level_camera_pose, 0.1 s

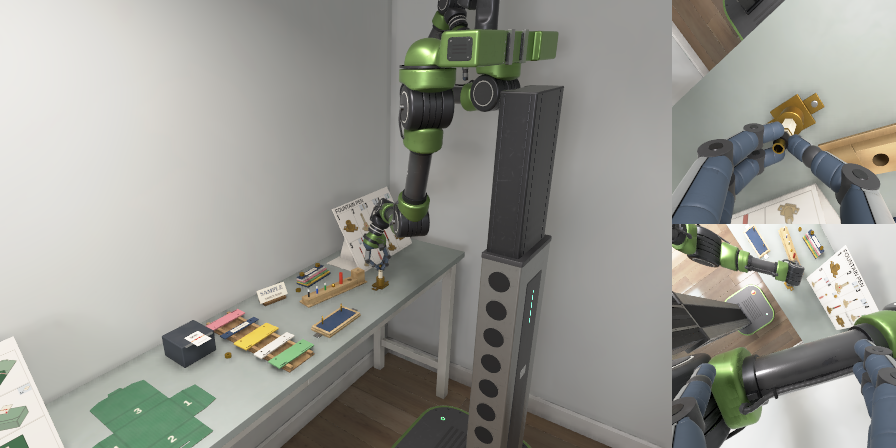R 399 94 1716, -12 99 0, -39 -5 92, 126, tips 0 -75 146, 12 74 147, -12 74 147. L 152 815 1708, 18 98 3, -96 19 -19, 1, tips 0 11 144, 12 -9 146, -12 -6 145. Base. Camera 1723, -1 35 94, 100 3 0
R600524679488599500461495592126t500500500i500500500m500500500 L538704677518598503404519481001t500500500i500500500m500500500 B500500500

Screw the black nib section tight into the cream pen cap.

L538704677516598492410518540000t500491497i500507497m500504499
